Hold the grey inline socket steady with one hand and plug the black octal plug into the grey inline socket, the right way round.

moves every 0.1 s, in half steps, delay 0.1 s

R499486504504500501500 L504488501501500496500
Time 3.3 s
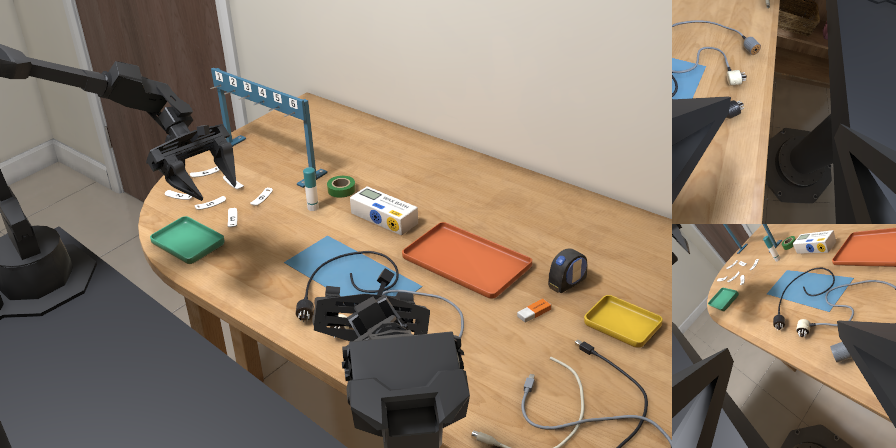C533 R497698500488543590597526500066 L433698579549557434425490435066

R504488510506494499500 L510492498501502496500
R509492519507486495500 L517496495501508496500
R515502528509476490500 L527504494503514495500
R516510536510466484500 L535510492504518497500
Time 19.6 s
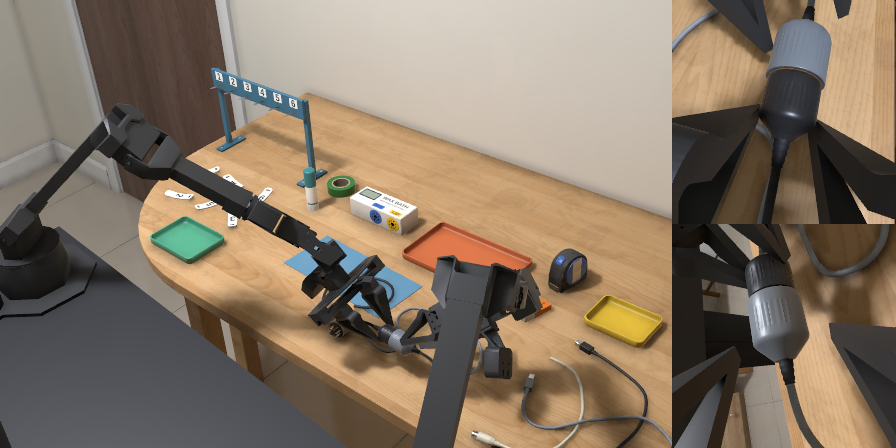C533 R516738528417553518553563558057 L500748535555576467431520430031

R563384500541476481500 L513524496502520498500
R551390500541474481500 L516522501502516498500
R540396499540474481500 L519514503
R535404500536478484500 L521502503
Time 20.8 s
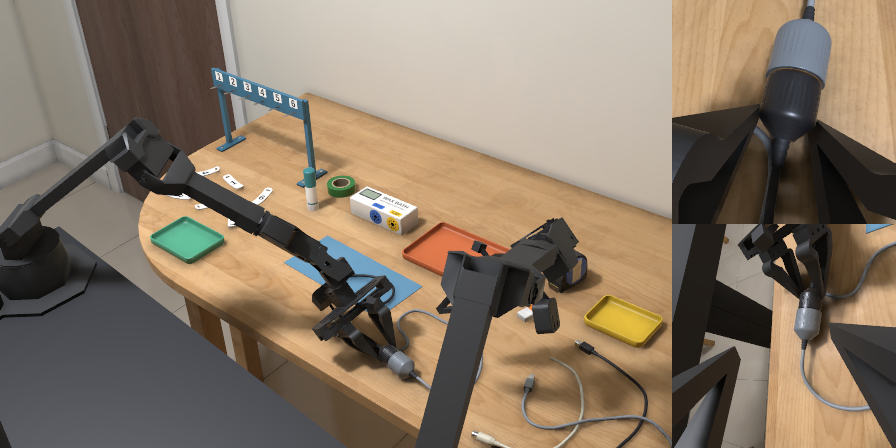C533 R527721526420559516543537582057 L500757534550578463424519438036

L513436506
L507408515
L494374523
L487348533
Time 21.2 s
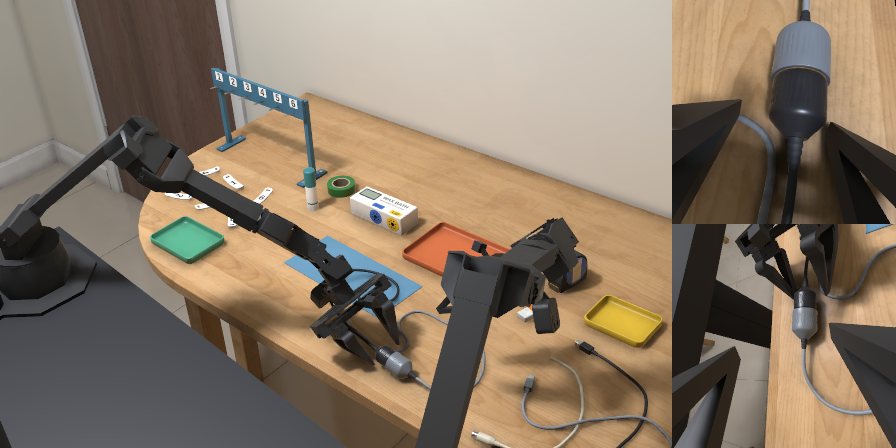C533 R527721526420559516543537582057 L499753535549578462423519439054

L480338538
L476338538
L477350534
R507460507 L481366530
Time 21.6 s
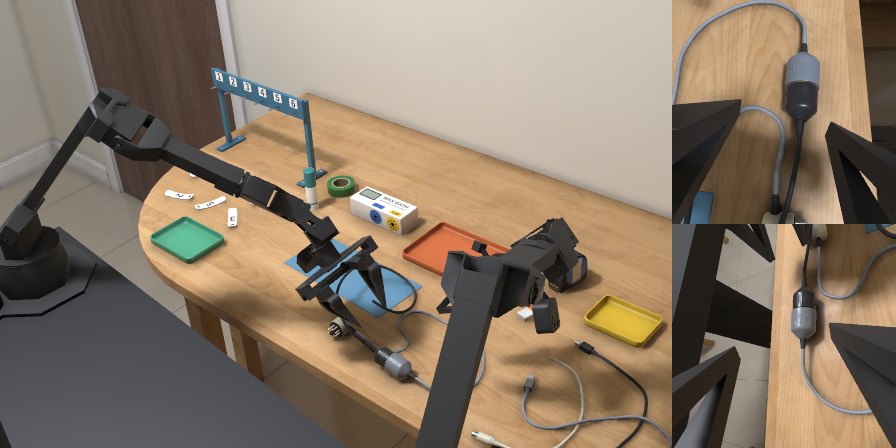C533 R527721526420559516543537582057 L494735540550578462423519439054

L489398520
L496426513499498492500
hold
hold
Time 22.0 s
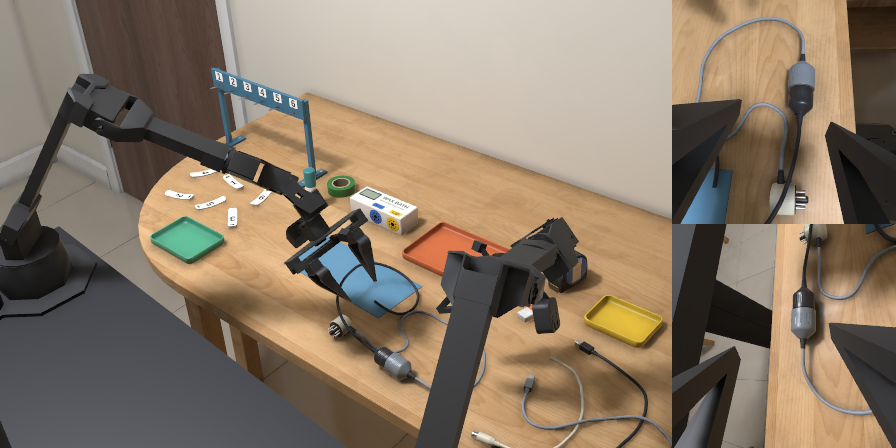C533 R527721526420559516543537582057 L491727542550578462423520439054

hold
hold
R507460507
hold
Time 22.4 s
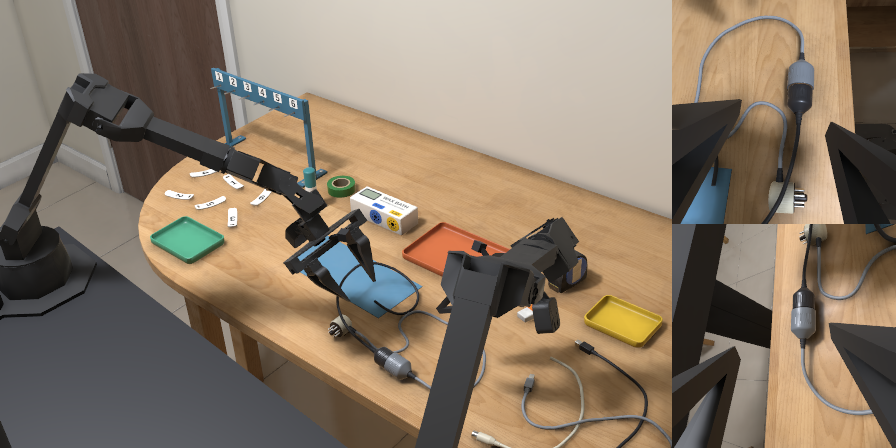C533 R527721526420559516543537582057 L491727542550578462423519439054

hold
hold
hold
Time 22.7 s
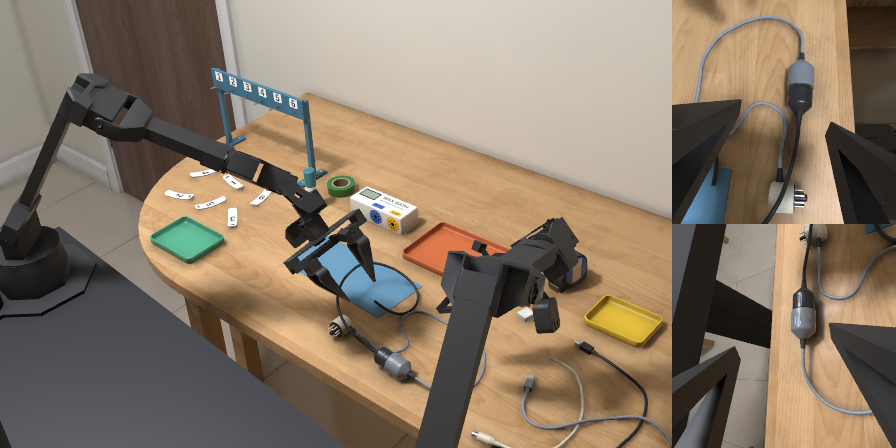C533 R527721526421559516543537582057 L491727542550578462423519439054

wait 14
R507460507510500496500
done
